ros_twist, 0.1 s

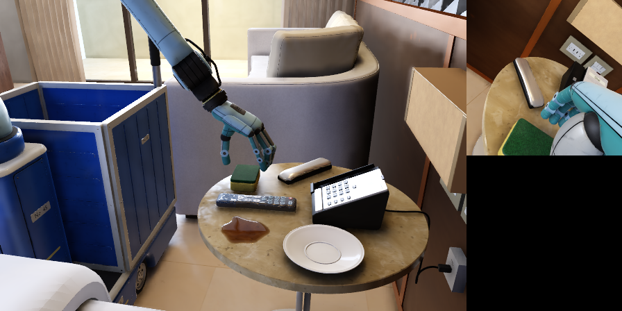R 121 665 604, 0 0 -100, 0 100 0, 80, tips 18 7 148, 25 104 149, 5 105 149, -15 106 145, -33 107 130. Camera 1020 824 1013, -90 -19 -40, -20 98 -2

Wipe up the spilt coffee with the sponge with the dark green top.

twist: {linear: {x: -0.002, y: 0.000, z: -0.037}, angular: {x: 0.00, y: 0.00, z: 0.00}}
gripper: {position: 0.081}
thumb: {thumb_x: 0.000, thumb_y: 0.000, thumb_z: 0.000}
index: {index_x: 0.000, index_y: 0.000, index_z: 0.000}
middle: {middle_x: 0.000, middle_y: 0.000, middle_z: 0.000}
ring: {ring_x: 0.000, ring_y: 0.000, ring_z: 0.000}
little: {little_x: 0.000, little_y: 0.000, little_z: 0.000}
